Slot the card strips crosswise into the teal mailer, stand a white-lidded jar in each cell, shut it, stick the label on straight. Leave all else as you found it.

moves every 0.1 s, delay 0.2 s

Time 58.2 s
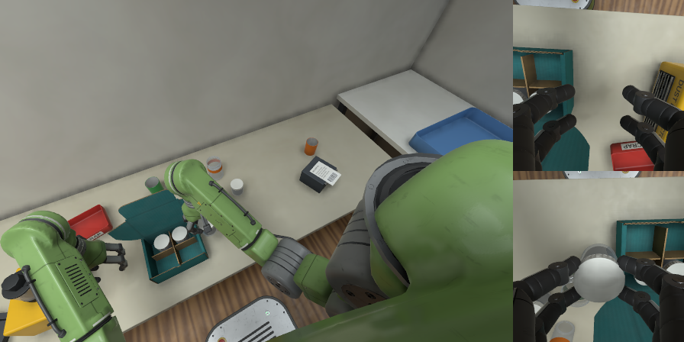C553 R461666324500600500411500454036t519475646i518527646m482528646r482473646e517631280 L396666290500600500412500452049t519532647i518467647m482467647r482533647e440626231

B496531500
B498518500
hold
hold
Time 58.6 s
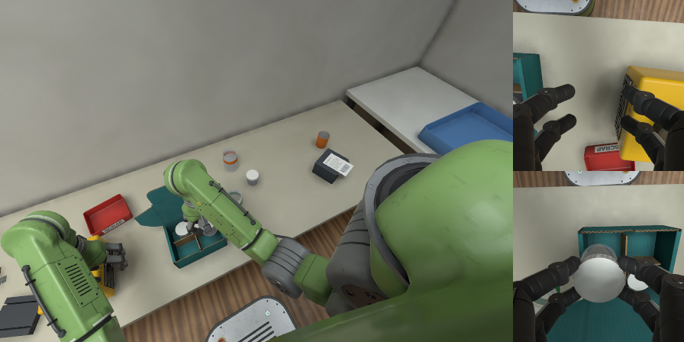C553 R461666325500600501411501454036t519475646i518527646m482528646r482473646e520631282 L396666290500600500412500452049t519532647i518467647m482467647r482533647e442626233

hold
hold
R498500498
hold
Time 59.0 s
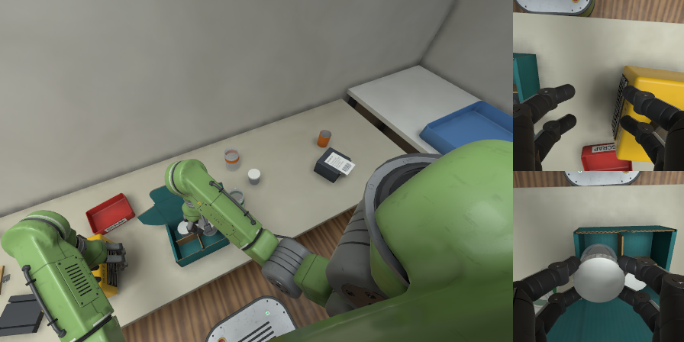C553 R460666324500600500411500454036t519475646i518527646m482528646r482473646e518631281 L395666290500600500412500452049t519532647i518467647m482467647r482533647e441626232

hold
hold
hold
hold
